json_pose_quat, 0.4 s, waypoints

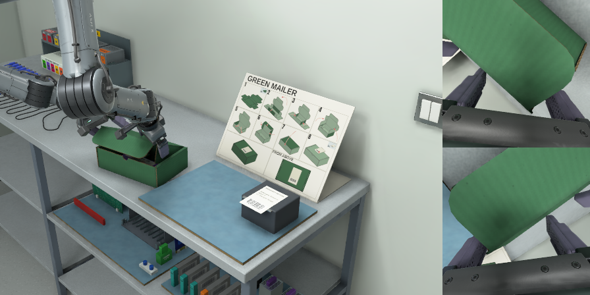R 332 -179 976, 48 31 -82, 13 90 42, 94. L 322 -22 970, 63 -27 -73, -24 83 -51, 94. Base. Camera -709 -1158 1701, 73 51 -47, 57 -82 1
{"right": {"position": [0.332, -0.179, 0.976], "rotation": [0.231, 0.115, 0.947, 0.191], "gripper": 0.094}, "left": {"position": [0.322, -0.022, 0.970], "rotation": [0.300, -0.200, 0.908, -0.214], "gripper": 0.094}, "base": [0.000, 0.000, 0.000]}

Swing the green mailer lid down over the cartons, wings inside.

{"right": {"position": [0.311, -0.193, 1.018], "rotation": [0.234, 0.040, 0.954, 0.183], "gripper": 0.054}, "left": {"position": [0.325, -0.020, 0.966], "rotation": [0.207, -0.181, 0.930, -0.243]}}
